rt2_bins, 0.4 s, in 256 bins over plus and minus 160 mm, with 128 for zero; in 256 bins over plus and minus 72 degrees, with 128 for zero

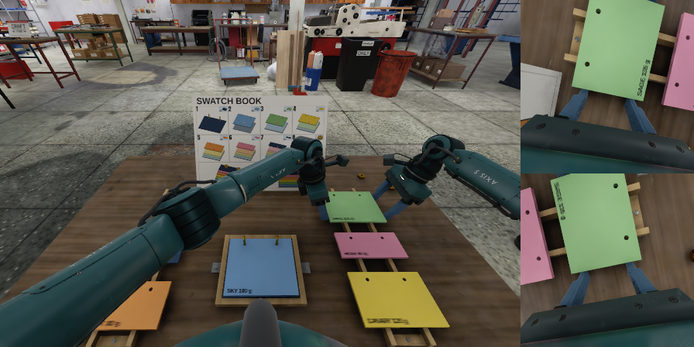R 519 -360 21, -1 35 -94, 100 0 -1, 66. L 519 -181 18, -1 -35 -94, -100 0 1, 66. Base. Head 0 39. Camera 114 0 477, 77 0 -64, 0 -100 0

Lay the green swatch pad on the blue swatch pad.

0 128 128 133 127 128 128 102 128 128 132 128 128 128 102 128 128 128 128 128
